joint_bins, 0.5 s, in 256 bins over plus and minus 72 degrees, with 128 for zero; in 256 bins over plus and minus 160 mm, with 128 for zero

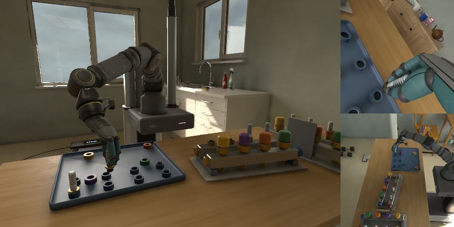R joints 18 60 -40 63 77 66 -92, 560 -283 84, 0 0 -100, 94 35 0, 7, tips 13 29 104, 21 47 105, 5 50 105. Torso joints 573. Base. Camera 1050 -328 307, -90 39 -21, 39 92 0

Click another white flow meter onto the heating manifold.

98 102 127 165 124 116 121 0 128 131 127 128 126 127 127 127 128 128 128 128 128
